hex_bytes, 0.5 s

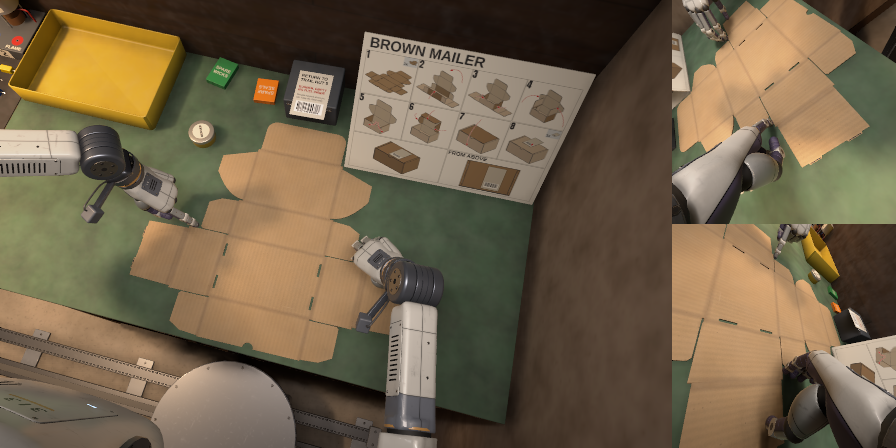R 90 969 229, 19 98 0, -66 13 74, 67, tips 15 13 124, 20 95 126, 4 96 125, -12 97 122, -28 97 106. L -381 964 368, -41 91 8, -89 -41 17, 0, tips 27 -84 88, 24 -140 101, 5 -40 64, -10 -38 59, -21 -38 54. Base. Camera 1871, 1 94 33, 100 -1 0

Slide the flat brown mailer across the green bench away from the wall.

A867617BA7D37D76FC49A8008008008198637D6800800800800800800800800800AD09078787F785B735FFF80080080083978676D800800800800800800800800800800800800
